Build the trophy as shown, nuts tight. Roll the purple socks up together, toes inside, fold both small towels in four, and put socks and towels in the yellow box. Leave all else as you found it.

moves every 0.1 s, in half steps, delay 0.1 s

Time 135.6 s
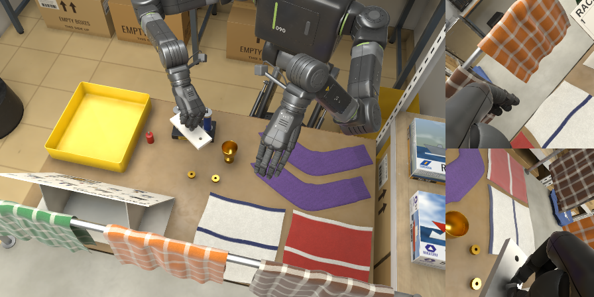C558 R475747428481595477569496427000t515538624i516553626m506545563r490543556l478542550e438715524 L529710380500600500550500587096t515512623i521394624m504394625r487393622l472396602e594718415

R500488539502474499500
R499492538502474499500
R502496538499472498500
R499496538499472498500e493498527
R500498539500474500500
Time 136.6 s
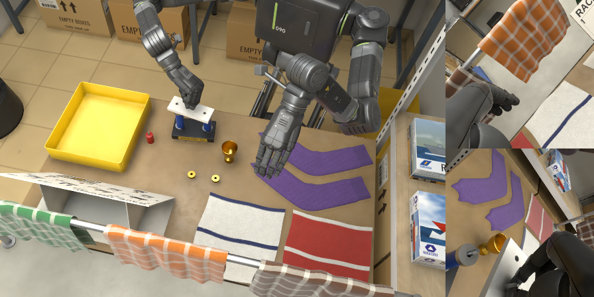C558 R475745446494595470594495466000t515538624i516553626m506545563r490543556l478542550e435716538 L529710380500600500550500587096t515512623i521394624m504394625r487393622l472396602e593718415

R501498537502474499500
R501498532500478500500
R501500525500482500500
R502504520500486500500
R503510512500492500500
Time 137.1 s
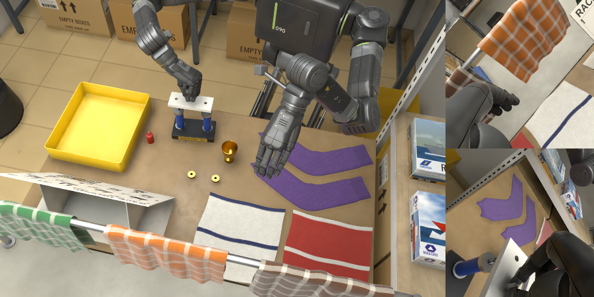C558 R475746454501595469599494485000t515538624i516553626m506545563r490543556l478542550e435718542 L529710380500600500550500587096t515512623i521394624m504394625r487393622l472396602e593718415

R502512508500496500500
R502510503
R501506502
R503502501
hold
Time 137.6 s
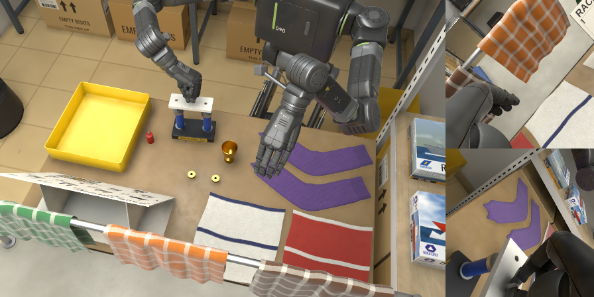C558 R474749455502595469599494488000t515538624i516553626m506545563r490543556l478542550e435719543 L529710380500600500550500587096t515512623i521394624m504394625r487393622l472396602e593718415

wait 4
R504496500
hold
hold
hold
R505500501500498500500
R505502501
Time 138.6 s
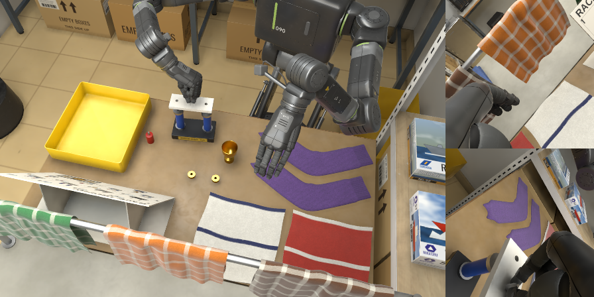C558 R475749455502595469599494488000t515538624i516553626m506545563r490543556l478542550e435719543 L529710380500600500550500587096t515512623i521394624m504394625r487393622l472396602e593718415

R504504500
R503502501
R503502501500498500500
R503500501
hold
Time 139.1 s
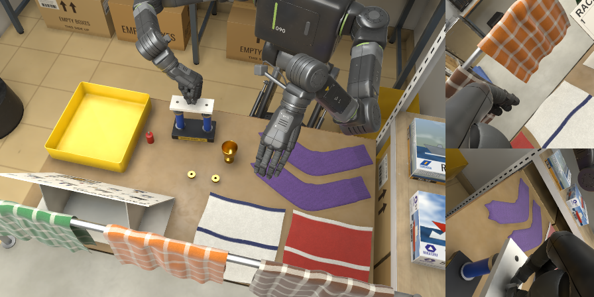C558 R475751455503595469599494490000t515538624i516553626m506545563r490543556l478542550e435720542 L529710380500600500550500587096t515512623i521394624m504394625r487393622l472396602e593718415

hold
R504498502
R504500502502502499500
R504502502
R503502501
R503502501
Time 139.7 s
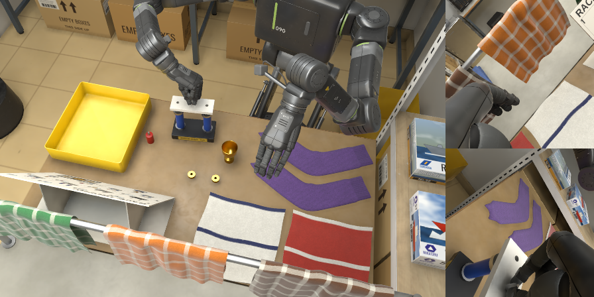C558 R475751455503595470599493489000t515538624i516553626m506545563r490543556l478542550e435720542 L529710380500600500550500587096t515512623i521394624m504394625r487393622l472396602e593718415

R503502501
hold
R503500501
hold
hold
